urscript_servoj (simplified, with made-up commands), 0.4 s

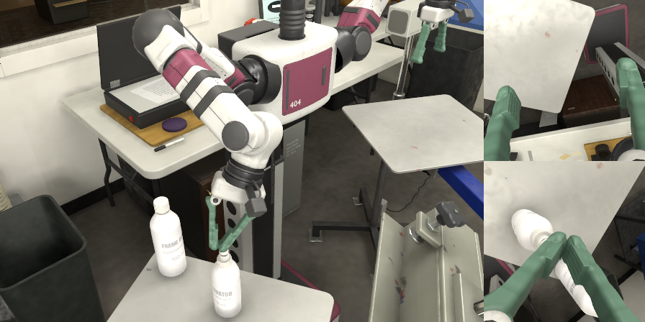R joints -21 135 105 -78 66 -122, 329 -467 194, -1 -45 -89, -63 -69 36, 0. L joints 15 136 115 -42 86 -158, 269 289 321, 0 0 -100, 0 -100 0, 100. Torso joints 841. Camera 766 -769 735, -63 52 -57, 65 76 -3
right: servoj([-0.3607, 2.3555, 1.8285, -1.3675, 1.1599, -2.1236])
right: rq_move(255)
left: servoj([0.2636, 2.3754, 2.0135, -0.7290, 1.4938, -2.7624])
left: rq_move(0)
set_torso([0.841])

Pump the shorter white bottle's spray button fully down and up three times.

right: servoj([-0.1303, 2.2883, 1.8509, -1.3665, 1.3879, -2.1582])
right: rq_move(153)
left: servoj([0.2681, 2.3689, 2.0135, -0.7335, 1.4990, -2.7598])
